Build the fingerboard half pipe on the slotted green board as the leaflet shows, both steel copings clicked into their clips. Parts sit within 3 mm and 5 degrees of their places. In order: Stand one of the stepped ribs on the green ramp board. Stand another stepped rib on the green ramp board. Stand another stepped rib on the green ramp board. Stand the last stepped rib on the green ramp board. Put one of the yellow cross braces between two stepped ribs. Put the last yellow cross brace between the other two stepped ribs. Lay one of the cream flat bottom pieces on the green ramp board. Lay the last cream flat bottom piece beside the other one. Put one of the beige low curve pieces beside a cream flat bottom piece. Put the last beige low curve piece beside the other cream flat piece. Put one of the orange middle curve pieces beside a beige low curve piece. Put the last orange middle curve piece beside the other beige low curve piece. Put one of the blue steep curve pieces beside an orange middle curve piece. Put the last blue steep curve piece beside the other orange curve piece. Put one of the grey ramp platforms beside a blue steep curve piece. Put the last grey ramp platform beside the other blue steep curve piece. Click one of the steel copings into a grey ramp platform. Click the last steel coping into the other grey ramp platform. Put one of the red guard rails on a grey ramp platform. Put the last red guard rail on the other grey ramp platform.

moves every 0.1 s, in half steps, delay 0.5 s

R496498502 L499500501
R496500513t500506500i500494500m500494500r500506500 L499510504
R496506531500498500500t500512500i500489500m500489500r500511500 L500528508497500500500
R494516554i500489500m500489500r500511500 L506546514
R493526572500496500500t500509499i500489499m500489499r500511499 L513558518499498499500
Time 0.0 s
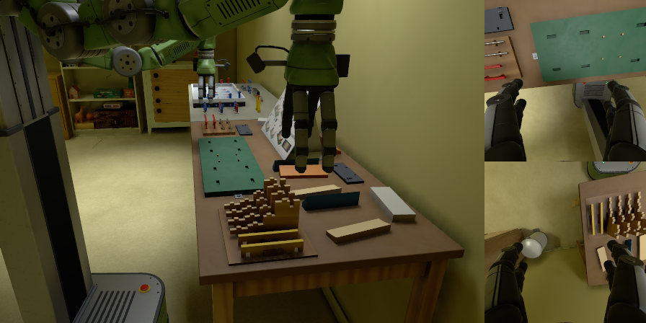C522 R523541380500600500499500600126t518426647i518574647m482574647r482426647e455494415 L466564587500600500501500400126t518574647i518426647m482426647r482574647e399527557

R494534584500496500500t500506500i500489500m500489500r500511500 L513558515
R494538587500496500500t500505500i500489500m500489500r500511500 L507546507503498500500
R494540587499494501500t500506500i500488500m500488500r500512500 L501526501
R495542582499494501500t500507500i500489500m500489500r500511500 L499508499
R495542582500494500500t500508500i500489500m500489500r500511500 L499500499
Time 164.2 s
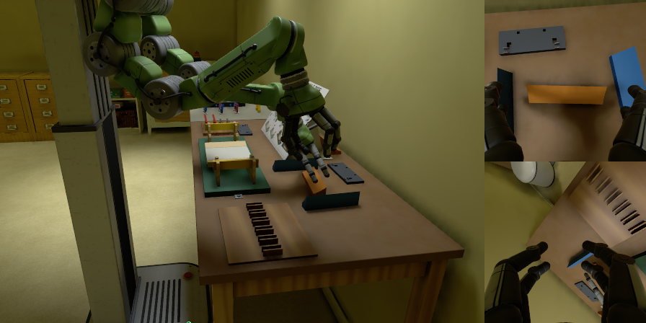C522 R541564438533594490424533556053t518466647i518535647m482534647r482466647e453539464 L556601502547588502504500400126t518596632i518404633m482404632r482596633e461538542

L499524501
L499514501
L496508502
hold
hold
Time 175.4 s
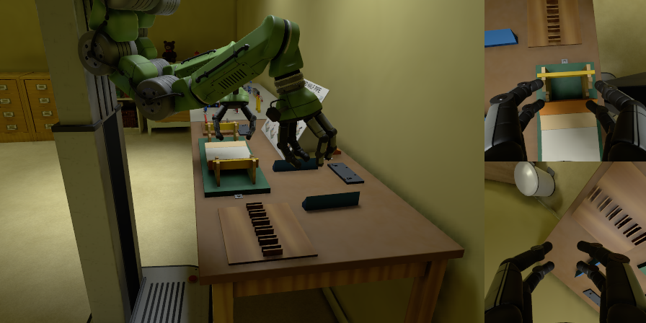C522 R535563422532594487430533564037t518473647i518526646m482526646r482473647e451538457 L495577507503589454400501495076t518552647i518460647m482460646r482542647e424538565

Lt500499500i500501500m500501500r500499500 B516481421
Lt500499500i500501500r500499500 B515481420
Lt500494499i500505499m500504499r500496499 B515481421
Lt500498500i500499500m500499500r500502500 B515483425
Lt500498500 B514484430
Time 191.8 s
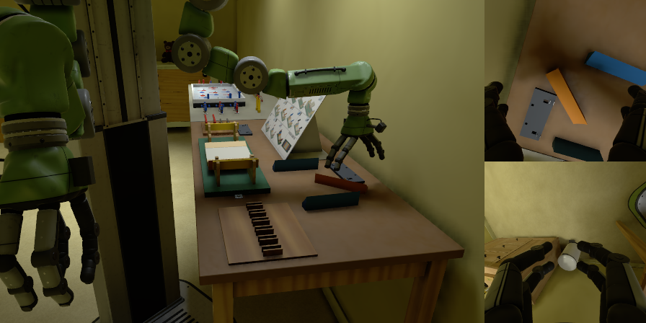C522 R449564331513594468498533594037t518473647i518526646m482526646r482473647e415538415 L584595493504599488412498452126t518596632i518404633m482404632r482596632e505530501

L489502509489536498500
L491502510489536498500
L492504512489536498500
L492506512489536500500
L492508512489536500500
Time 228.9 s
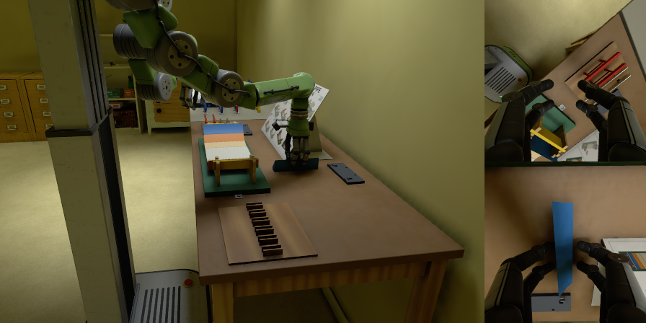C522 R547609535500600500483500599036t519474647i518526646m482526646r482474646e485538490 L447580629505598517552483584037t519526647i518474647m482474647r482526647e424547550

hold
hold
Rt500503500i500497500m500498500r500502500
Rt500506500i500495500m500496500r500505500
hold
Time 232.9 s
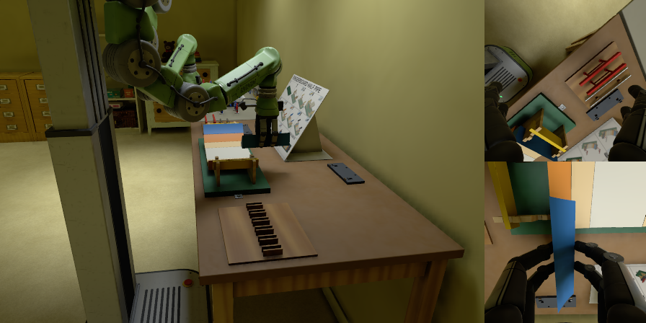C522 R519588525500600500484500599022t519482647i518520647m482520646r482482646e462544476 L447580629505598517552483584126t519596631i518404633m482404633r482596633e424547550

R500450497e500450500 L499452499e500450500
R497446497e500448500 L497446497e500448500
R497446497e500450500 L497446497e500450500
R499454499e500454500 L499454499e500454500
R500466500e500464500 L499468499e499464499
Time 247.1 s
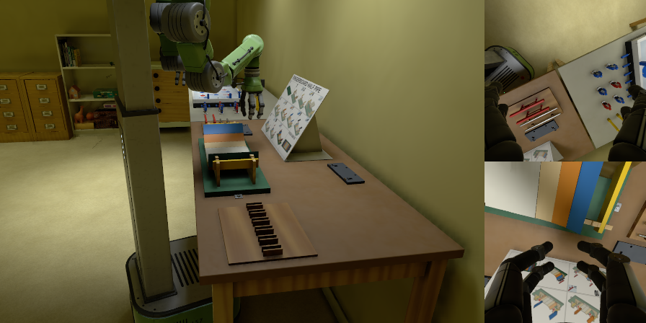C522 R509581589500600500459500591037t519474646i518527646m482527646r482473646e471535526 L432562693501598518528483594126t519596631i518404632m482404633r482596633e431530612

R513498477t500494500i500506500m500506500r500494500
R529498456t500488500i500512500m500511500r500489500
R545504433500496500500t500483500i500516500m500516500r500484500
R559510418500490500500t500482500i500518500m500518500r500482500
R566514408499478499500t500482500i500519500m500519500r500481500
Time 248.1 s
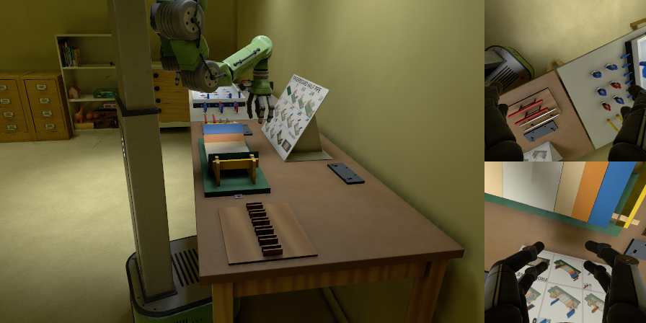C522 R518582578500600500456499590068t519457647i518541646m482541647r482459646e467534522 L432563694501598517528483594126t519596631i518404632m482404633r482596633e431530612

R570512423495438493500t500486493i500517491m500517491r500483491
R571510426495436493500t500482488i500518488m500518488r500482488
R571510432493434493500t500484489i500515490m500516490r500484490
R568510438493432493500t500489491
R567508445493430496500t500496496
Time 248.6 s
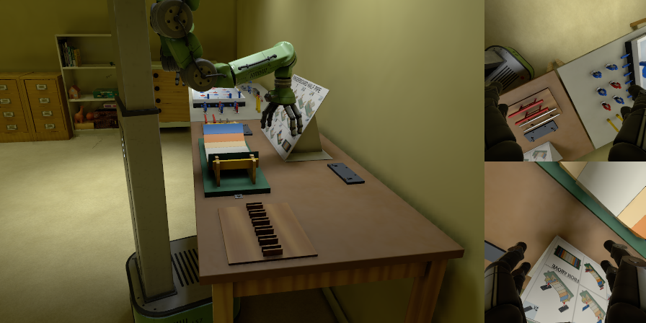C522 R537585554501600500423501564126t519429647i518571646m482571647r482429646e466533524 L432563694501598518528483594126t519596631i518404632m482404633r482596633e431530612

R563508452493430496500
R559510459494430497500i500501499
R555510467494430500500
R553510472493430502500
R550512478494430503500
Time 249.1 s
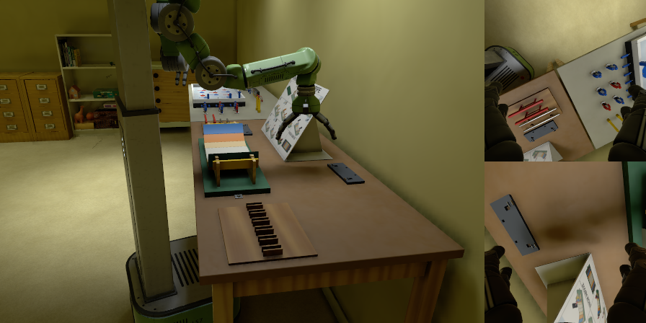C522 R556589535506600499401506509126t519405633i518594634m482595634r482405634e476533527 L432563694501598518528483594126t519596631i518404632m482404633r482596633e431530612

R546514485496432504500
R542516490499432504500
R538518497499430504500
R533520500499430504500
R530524506499430504500
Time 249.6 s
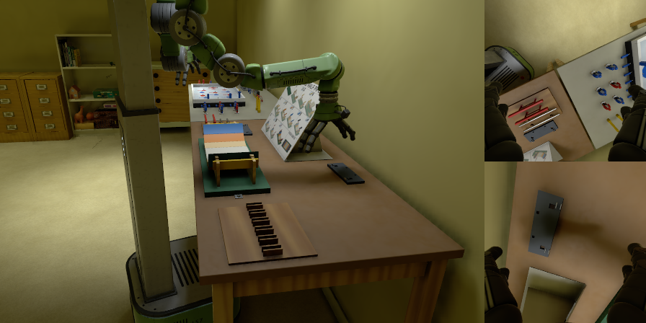C522 R572592524507600498416505446126t519404631i518596633m482596633r482403633e491530526 L433563694501598518528483594126t519596631i518404632m482404633r482596633e431530612

R524528509500432503500
R517530511501436501500
R510528509501444501500
R504524504500466500500
R500518500
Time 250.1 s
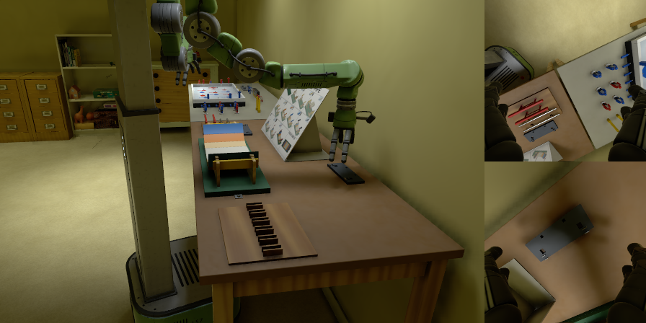C522 R583597522502600499466500406126t519404631i518596633m482596633r482403633e505526525 L433563694501598518528483594126t519596631i518404632m482404633r482596633e431530612

hold
hold
hold
hold
hold
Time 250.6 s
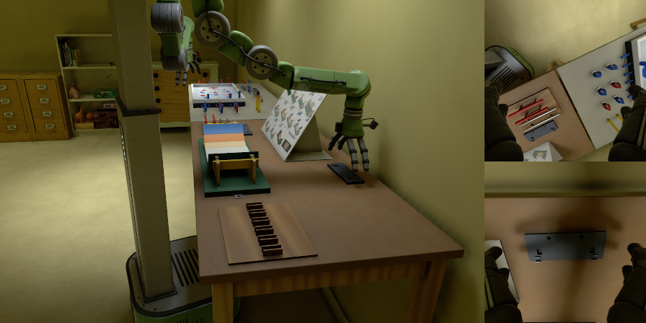C522 R588605525499600500518500402126t519404631i518596633m482596633r482403633e513524526 L433563694501598518528483594126t519596631i518404632m482404633r482596633e431530612

hold
R499498501
R499498501500498500500
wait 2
R497510497501502499500
R496524496
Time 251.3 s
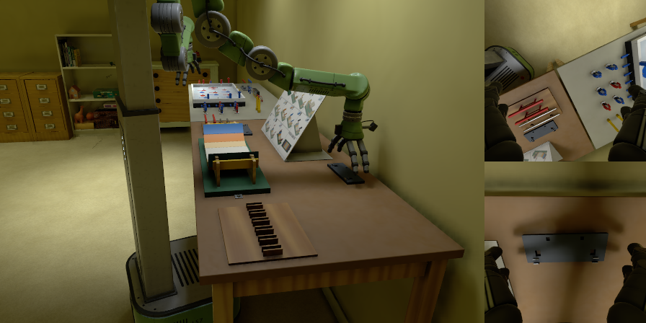C522 R588606525500600500518500402126t519404631i518596633m482596633r482403633e513525526 L433563694501598518528483594126t519596631i518404632m482404633r482596633e431530612

R494532497
R499532499
R500528500
R499520499
R497512500
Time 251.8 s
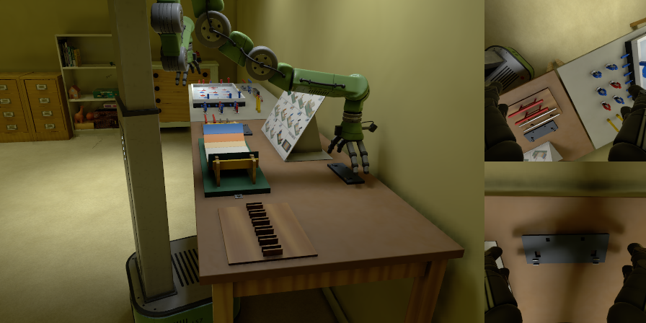C522 R588608525500600500518500402126t519404631i518596633m482596633r482403633e513525526 L433563694501598518528483594126t519596631i518404632m482404633r482596633e431530612

R497506500
hold
hold
hold
Rt500505505i500494504m500496502r500504502
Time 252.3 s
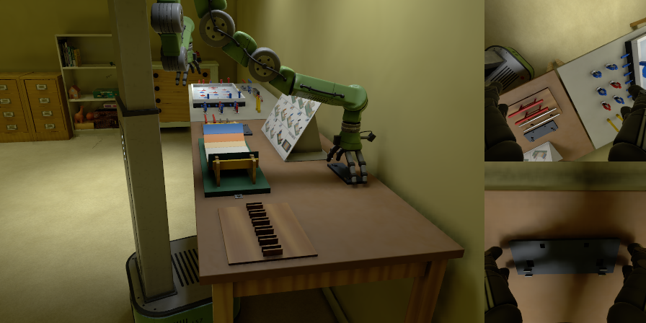C522 R588616524500600500518500402126t519404631i518596633m482596633r482403633e515526525 L433563694501598518528483594126t519596631i518404632m482404633r482596633e431530612

Rt500510509i500488508m500490506r500510506
Rt500511509i500488508m500489506r500511506
Rt500513509i500490507m500490507r500510507
Rt500502501i500499501m500489507r500510507
Rt500503501i500494502m500497501r500503501
Rt500506502i500488505m500492503r500507502
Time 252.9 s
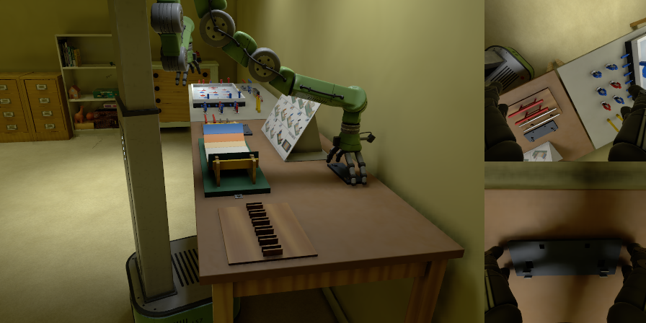C522 R588616524500600500518500402126t519405632i518595633m482596633r482404633e515526525 L433563694501598518528483594126t519596631i518404632m482404633r482596633e431530612

Rt500509504i500485507m500489505r500510504
Ri500486506m500489505
hold
Ri500487506
hold
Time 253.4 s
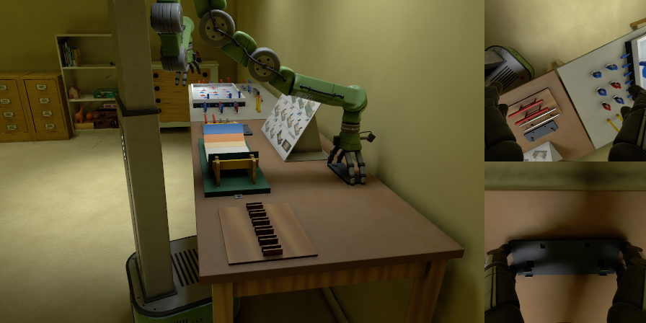C522 R588616524500600500518500402126t519413639i518587639m482587639r482413639e515526525 L432563694501598518528483594126t519596631i518404632m482404633r482596633e431530612

hold
R497492500
R494478497500504500500
R479452481500522500500
R459432462500544500500
R437430445501560499500
R423438430501570499500
R419450423501574501500t500509504m500491504
R420458421501574501500
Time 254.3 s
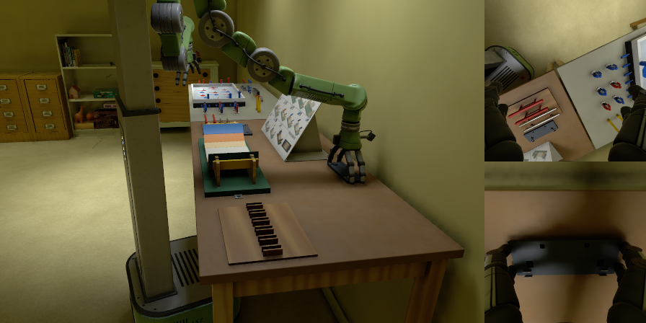C522 R587614524500600500517500401126t519414639i518586639m482586639r482413639e514526526 L433563694501598518528483594126t519596631i518404632m482404633r482596633e431530612

R422464420500574503500
R422466417500574503500
R420468413499572504500
R420468410499570504500
R424468414499566504500e476488497
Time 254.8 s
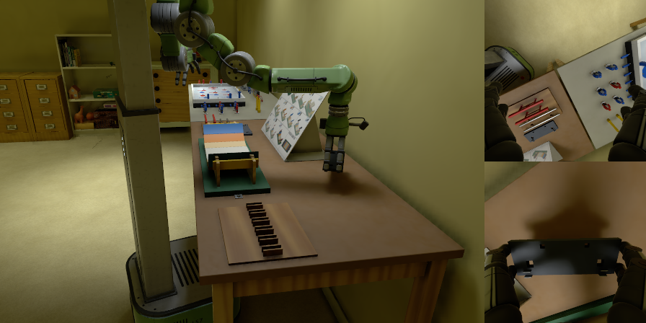C522 R571597509502600501463502407126t519414639i518586639m482586639r482413639e494529522 L432563694501598518528483594126t519596631i518404632m482404633r482596633e431530612

R432472421499558504500e484486496 Le500498497
R446480437499544501500
R461490456499532501500
R481496477500518503500
hold
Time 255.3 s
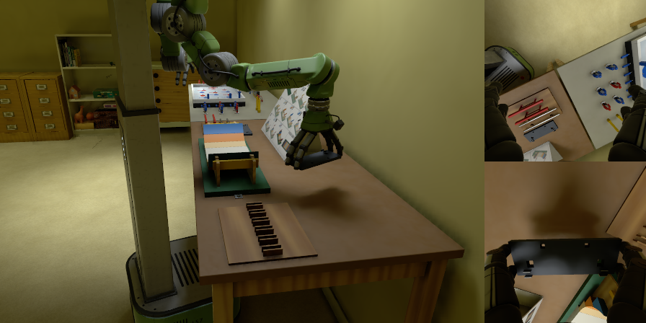C522 R550588486502600500413502450126t519414639i518586639m482586639r482414639e481529521 L433563694501598518528483594126t519596631i518404632m482404633r482596633e431530612

R499498499499500501500
hold
hold
B496506500
Rt500510504i500486506m500491504r500509504 B488517500
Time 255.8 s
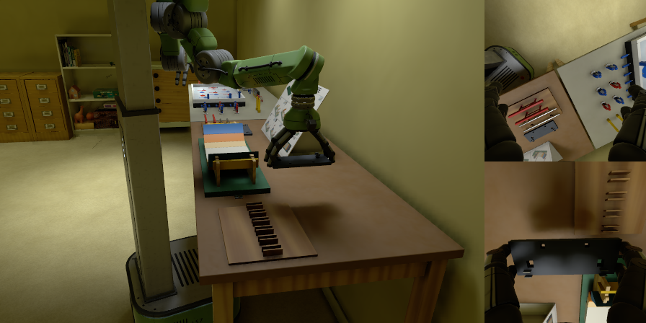C522 R538584472501600500401501484126t519414639i518586639m482586639r482414639e478527520 L432563694501598518528483594126t519596631i518404632m482404633r482596633e431530612

B480529500
B473538500
B468546500
B465550500
B465550499
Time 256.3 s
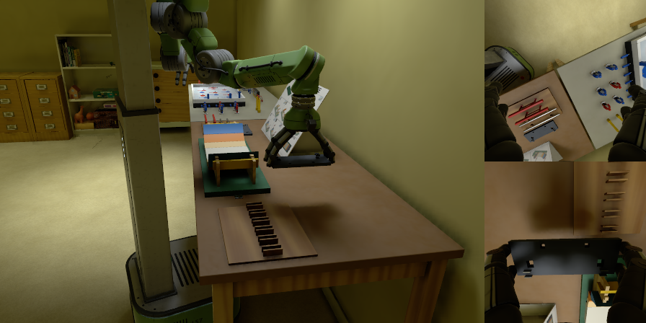C522 R538584472500600500401500485126t519414639i518586639m482586639r482414639e478527521 L432562694501598518528483594126t519596631i518404632m482404633r482596633e431530612

B468546499
B472540500
B478532500
B485521500
R506504497 B493510500
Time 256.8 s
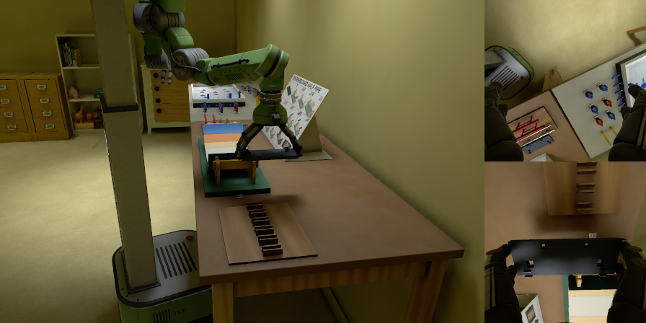C522 R515583486500600500401500485126t519414639i518586639m482586639r482414639e455527535 L409563708501598517528483594126t519596631i518404632m482404633r482596633e409530626

hold
hold
Rt500510505r500508503
hold
hold
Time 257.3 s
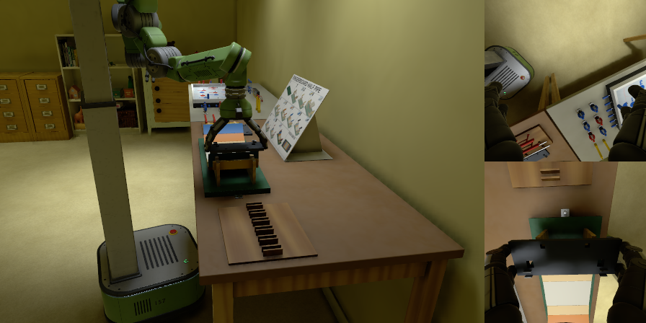C522 R494583499500600500401500485126t519414639i518586639m482586639r482414639e435527547 L388563721501598517528483594126t519596631i518404632m482404633r482596633e388530638

hold
hold
hold
hold
R513472504499500499500
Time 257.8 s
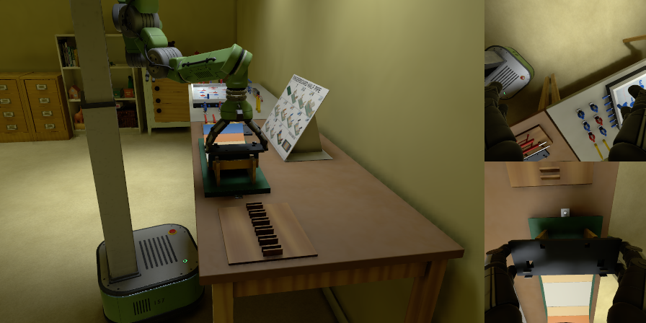C522 R495584498500600500401500485126t519414639i518586639m482586639r482414638e435527547 L390562720501598518529483594126t519596631i518404632m482404633r482596633e388530638

R520452508
R503484506
R483532504501498501500
R483544501
R493528499
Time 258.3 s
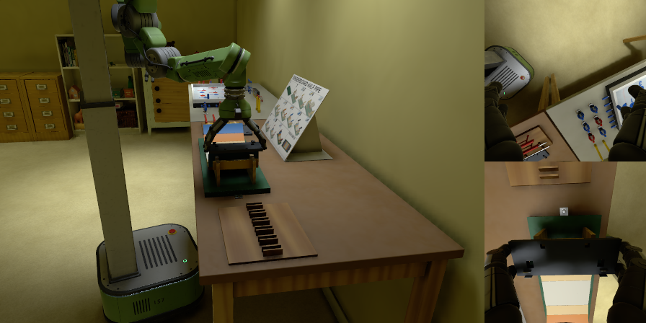C522 R494584499500600500401500485126t519414639i518586639m482586639r482414638e434527547 L389563721501598518528483594126t519596631i518404632m482404633r482596633e388530639

R499512499
hold
R500500500
hold
R497500500
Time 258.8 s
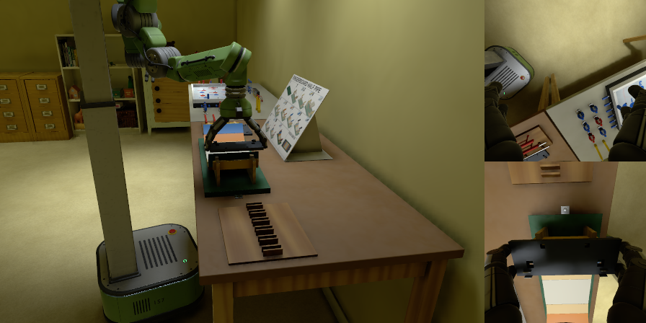C522 R494584500500600500401500484126t519414639i518586639m482586639r482414638e434527548 L389563721501598518528483594126t519596631i518404632m482404633r482596633e388530639

R499510499
R499522499499500499500
R500520500
R500514500499500499500
R499510501
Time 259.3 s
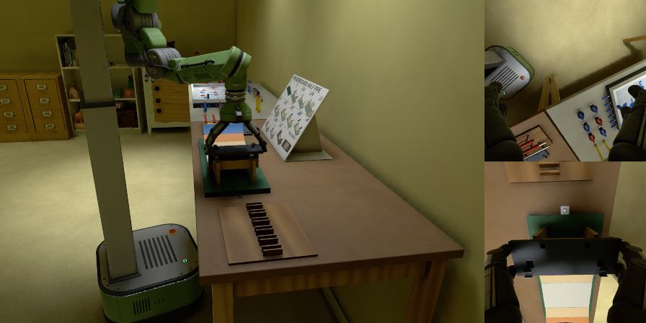C522 R494586500500600499401500484126t519414639i518586639m482586639r482414638e434528548 L389563721501598518528483594126t519596631i518404632m482404633r482596633e388530639

R497506503
R490504502
R483504501
R482504499
R484504499
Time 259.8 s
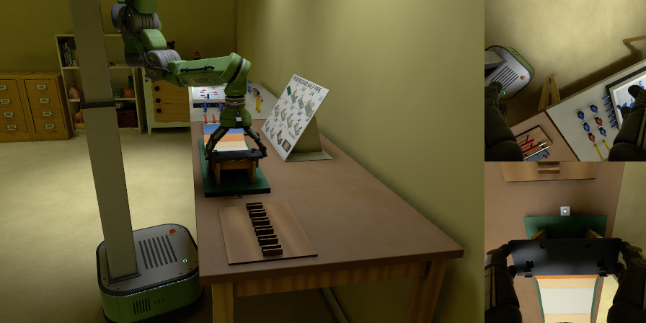C522 R494590500500600499401500484126t519414639i518586639m482586638r482414638e433529548 L389563721501598518528483594126t519596631i518404632m482404633r482596633e388530639

hold
R497502500
R504502501m500492504r500509505
R511502502
R511502502
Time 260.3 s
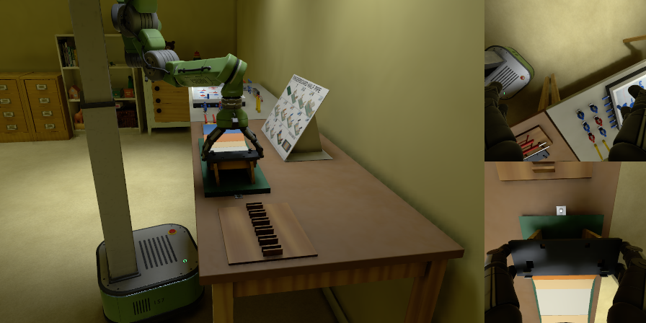C522 R491591500501600498401500484126t519414639i518586639m482586638r482414638e432529549 L389563721501598518528483594126t519596631i518404632m482404633r482596633e388530639

R509502502
hold
hold
R500500500
hold
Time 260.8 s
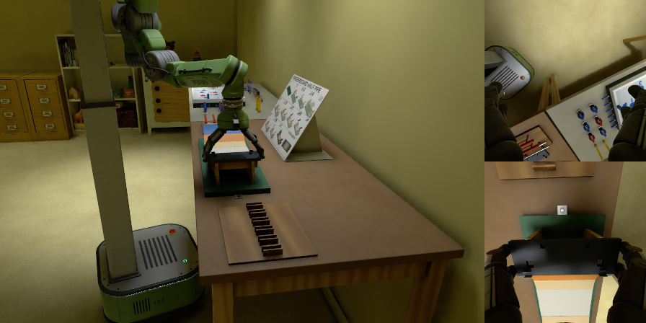C522 R492592500501600498401500484126t519414639i518586639m482586638r482414638e432530549 L389563721501598518528483594126t519596631i518404632m482404633r482596633e388530639

Rt500508504i500489505m500494503r500506503 L503500500
Rt500502501i500496502m500498501r500502501 L524504506500498500500
Rt500499500i500501500m500501500r500499500 L553510511497496500500
R500498500t500499499i500501499m500501499r500498499 L583522511493492502500
Rt500498498i500502498m500502498r500498498 L606530505489490503500
Rt500498498i500502498m500502498r500498498 L617536494485486505500
Rt500493494i500506496m500507496r500494496 L619538479483484506500
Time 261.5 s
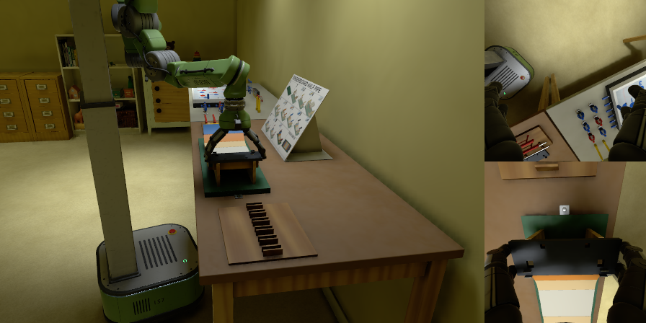C522 R494592500501600498401500484126t519414639i518586639m482586638r482414638e433530549 L389563721501598518528483594126t519596631i518404632m482404633r482596633e388530639

R499492499t500492494i500508496m500508496r500492496 L616538463485484505500
R497480500i500506496m500506497r500494497 L611536450487486505500
R497458503499500501500r500497498 L605536436490486502500
R497440506497500503500i500501499r500499499 L599534428494486500500
R497440500499500501500 L596534422500486497500
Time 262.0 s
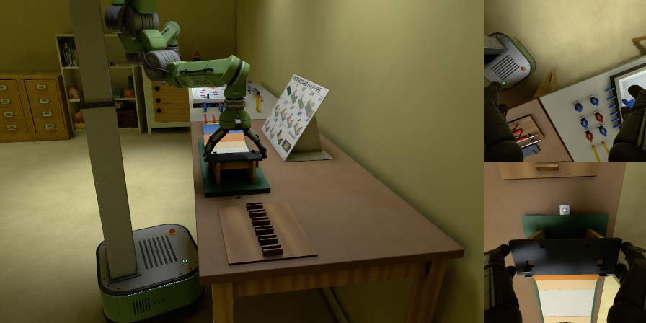C522 R494592500501600498401500484126t519412637i518589637m482589637r482411637e433530549 L412569722496600509521492597126t519596631i518404632m482404633r482596633e389528647

R500452494501500499500 L594532418501488496500
R500474494 L591530416503488494500
L590530414502488491500
R499498499 L590532411502490491500
L588530413502490491500
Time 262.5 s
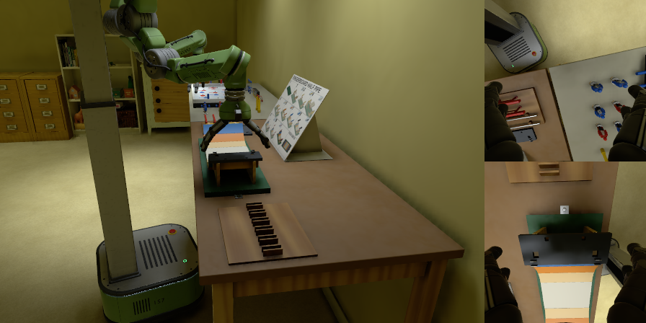C522 R494584501500600497401499484126t519404631i518595633m482596633r482404633e433527549 L442579707490600498507502600126t519596631i518404632m482404633r482596633e396526652

R497498500501500499500 L588530413501490493500
Re500498500 L588532416500490492500e549508494
L591534416498490493500
L589536418497492494500
L583540427497494494500
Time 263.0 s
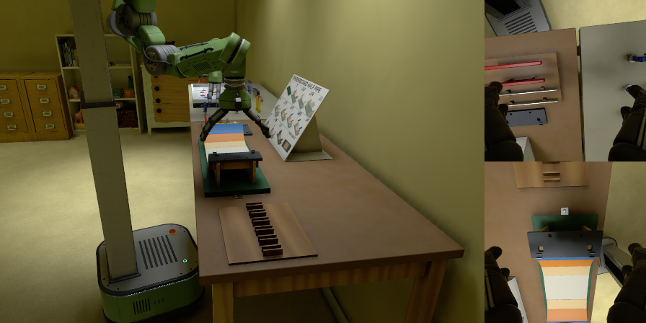C522 R494577500500600498401500484126t519404631i518596632m482596633r482404632e433525548 L467588684494600501496499600126t519596631i518404632m482404633r482596633e401527650

L570546439497494494500
L541538464
L514524488
L500512500
R496498502
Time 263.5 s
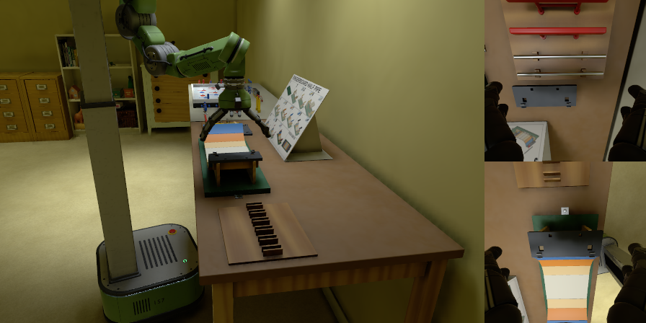C522 R494577500501600498401501484126t519404631i518596632m482596633r482404632e433525548 L492598662498600501487498599126t519596631i518404632m482404633r482596633e417527648

hold
hold
hold
hold
L499500504
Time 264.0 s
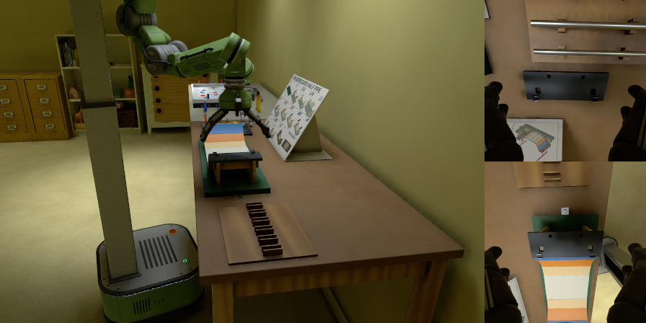C522 R494577500501600498401500484126t519404631i518596632m482596633r482404632e433525548 L502606653499600500485500599126t519596631i518404632m482404633r482596633e427526647

L497500506
hold
hold
L497510500
L499522499
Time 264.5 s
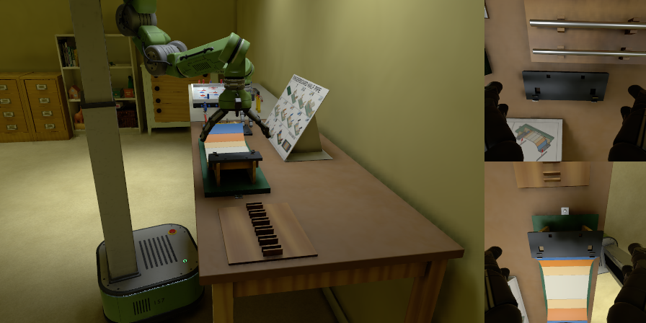C522 R494577500501600498401500484126t519404631i518596632m482596633r482404632e433525548 L502606653500600500485500599126t519596631i518404632m482404633r482596633e427526647

L499530499
L499532499
L497528500
L497520500
L499512501
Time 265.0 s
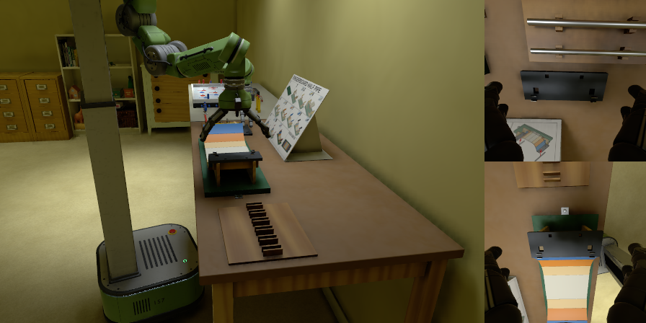C522 R494577500501600498401500484126t519404631i518596632m482596633r482404632e433525548 L502607653500600500485500599126t519596631i518404632m482404633r482596633e427526647

L499506501
hold
hold
hold
Lt500495504i500506503m500506503r500494504
